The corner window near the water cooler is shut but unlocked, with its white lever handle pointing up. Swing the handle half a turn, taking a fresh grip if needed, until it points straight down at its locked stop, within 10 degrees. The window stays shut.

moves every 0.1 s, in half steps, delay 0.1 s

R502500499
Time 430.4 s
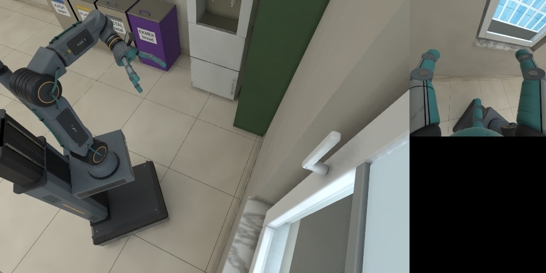C559 R446652403567544440429517432142t500418647i571541647m429541647e372629369

R502496499
R501486497e500486500
R499470498e500470500
R499452498e500454500
R500438500e500446500
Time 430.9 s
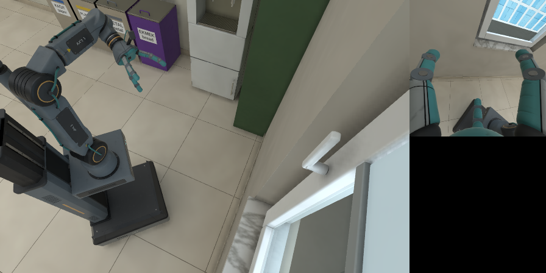C559 R446649403567544440429517432142t500418647i571541647m429541647e372626369

R502432499e500444500
R502434499e500444500
R501440497e500444500
R501442497e500444500
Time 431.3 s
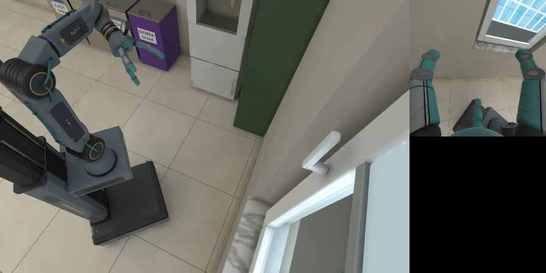C559 R446639403567544441429517432142t500418647i571541647m429541647e372617369

R501444497e500444500
R502444499e500444500
R502442499e500444500
R502442499e500444500
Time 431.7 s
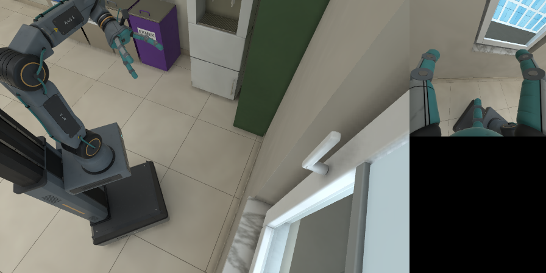C559 R446630403567544440429517432142t500418647i571541647m429541647e372608369

R502444499e500444500
R501444497e500444500
R501448497e500444500
R499456498e499444498
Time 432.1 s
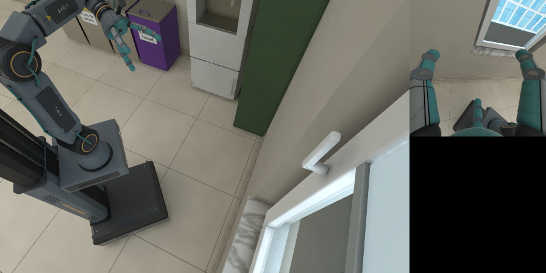C559 R446621403567544440429517432142t500418647i571541647m429541647e372599369

R500470500e500458500
hold
R502494499
hold
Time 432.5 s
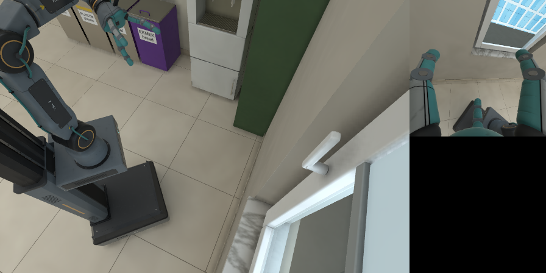C559 R446617403567544440429517432142t500418647i571541647m429541647e372594369

R501498497
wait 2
R521490475503494507500t500507500i494497500m506497500
R542480448504488516500t500512500i490494500m510494500
R569466412505480526500t500511500i490494500m510494500
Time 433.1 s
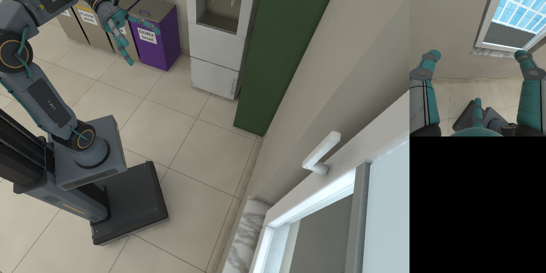C559 R449616400567546442430515431134t500425647i565537647m435537647e371594367

R584460389507474529500t500509499i491495499m509495499
R592456380506470528500t500506500i491495500m509495500
R591454378506466521500t500505500i490495500m510495500
R590454381503464514500t500505500i490494500m510494500
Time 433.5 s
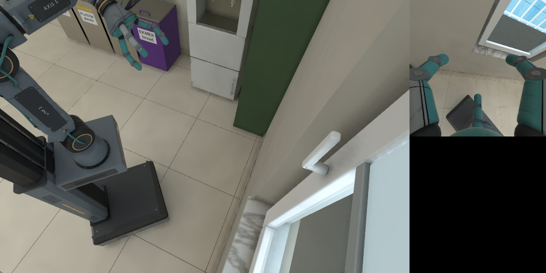C559 R462610383566559454438507421109t500435647i553531647m447531647e365594360

R586456382503464507500t500507500i490494500m510494500
R587458384501464502500t500508500i490494500m510494500
R587458384499466496500t500508500i496498500m504498500
R590460383496466491500t500508500i496498500m504498500
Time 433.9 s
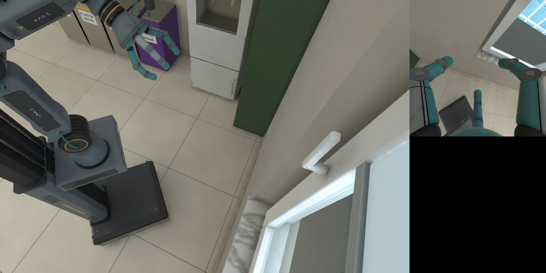C559 R475604365571563468454506411086t500444647i542524647m458524647e362594363

R591460378496468484500t500509500i497498500m503498500
R593462373496468478500t500504500i500499500m500499500
R593462367496470472500t500505499i489494498m511494498
R592462365495474463500t500503500i499499500m501499500
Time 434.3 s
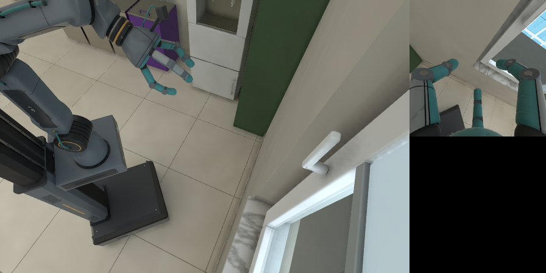C559 R490599347581556481472508404075t500452647i539522647m461522647e367594366

R592462365491478459500t500508499i491495498m509495498
R593462367489484453500t500501500i504502500m496502500
R594462369486490452500
R592462369484498451500i505503501m495503501
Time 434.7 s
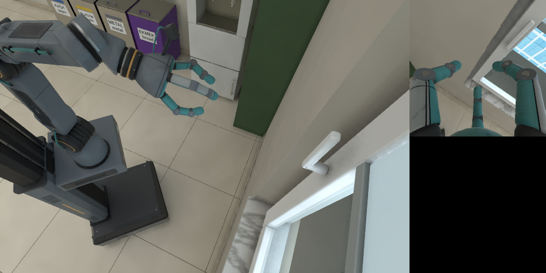C559 R504592327593536489485508401070t500456646i537521646m463521646e378594362

R591464374482504451500
R586468382483510455500
R578470394485514461500
R564476414488514468500
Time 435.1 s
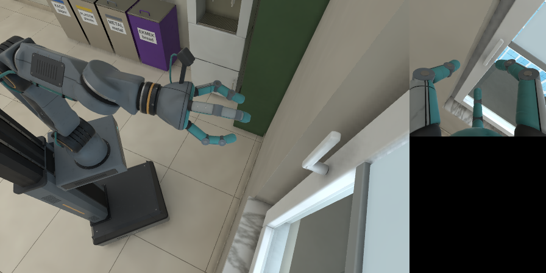C559 R518586307598512484484503401074t500455646i539522647m461522646e390596355

R549482437489512476500
R531490463
R516494481
R506496493499502496500
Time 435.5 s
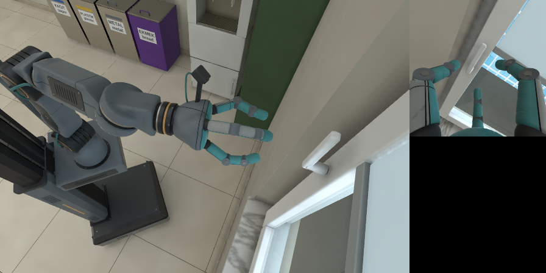C559 R524584299598501479479500402074t500455646i539522647m461522647e396598351

hold
hold
hold
hold
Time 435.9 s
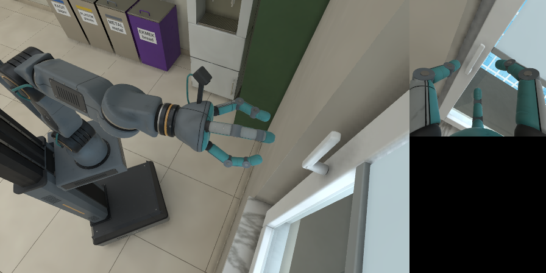C559 R524583299598500478478500402074t500455646i539522647m461522646e396598351

hold
hold
R501496502
hold
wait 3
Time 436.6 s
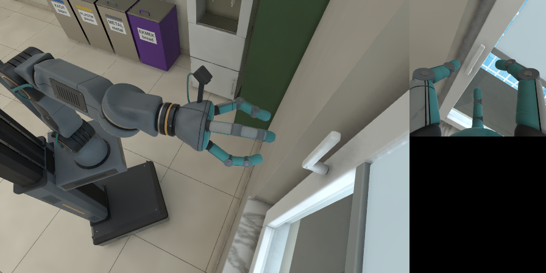C559 R524583299598500478478500402074t500455646i539522647m461522646e396598351

R526500495t500505500i496498500m504498500
R553500488
R585502481t500505500i496498500m504498500
R599500478499500498500t500504500i496498500m504498500
R597500479t500504500i496497500m504497500
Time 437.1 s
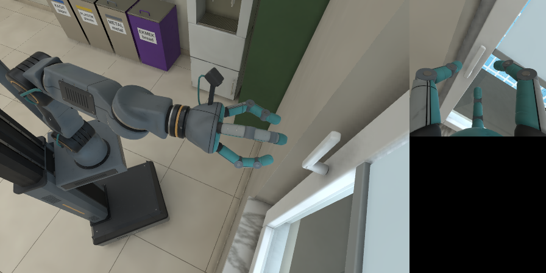C559 R533583297598501479479500402065t500460646i535520647m465520647e407603346

R585498483t500504500i496497500m504497500
R567498485t500504500i496497500m504497500
R550498490t500504500i495498500m504498500
R529498493t500504500i495498500m504498500
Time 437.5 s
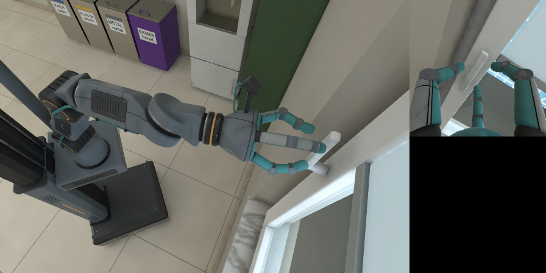C559 R546584294598500479479500402054t500465646i530517647m470517647e420611340

Rt500504500i496498500m504498500
Rt500504500i496497500m504498500
Rt500504500i496497500m504498500
Rt500504500i496498500m504498500
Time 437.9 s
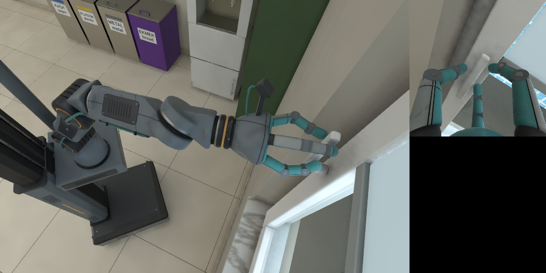C559 R549584293598500479479500402043t500470646i525514647m474515647e422612339

Rt500504500i496498500m504498500
Rt500504500i496498500m504498500
Rt500504500i496498500m504498500
Rt500504500i496497500m504497500
